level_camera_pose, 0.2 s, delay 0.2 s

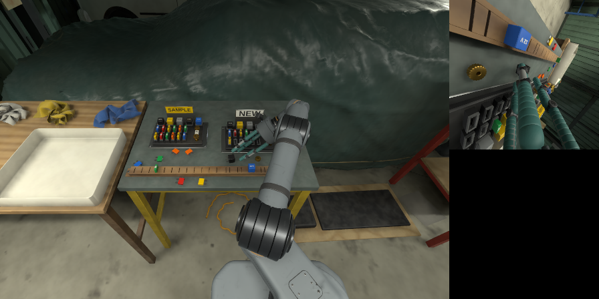R 63 716 609, -72 69 -12, -22 -39 -89, 44. Base. Head 0 49. Camera 764, 0 75 66, 100 0 0
R516679402428569488478461411044 B500500500 E500500

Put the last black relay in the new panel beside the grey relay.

R516680402427567488480462410044
